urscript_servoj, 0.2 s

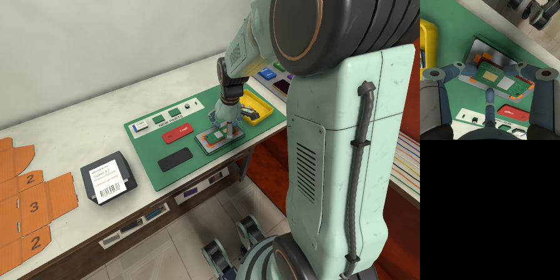R joints 17 13 114 5 42 -110, 393 -122 832, 0 0 -100, -1 100 0, 52, tips 0 -34 135, 30 17 135, -30 17 135. Torso joints 144. Base. Camera 46 171 1384, 50 -32 -81, -53 -84 0
servoj([0.2922, 0.2292, 1.9889, 0.0800, 0.7312, -1.9265])
rq_move(161)
set_thumb([0.000, -0.034, 0.135])
set_index([0.030, 0.017, 0.135])
set_middle([-0.030, 0.017, 0.135])
set_torso([0.144])
set_base([0.000, 0.000, 0.0000])

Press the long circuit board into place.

servoj([0.2926, 0.2206, 1.9850, 0.0786, 0.7434, -1.9251])
set_index([0.030, 0.017, 0.136])
set_middle([-0.030, 0.018, 0.136])
set_base([0.000, 0.000, -0.0001])
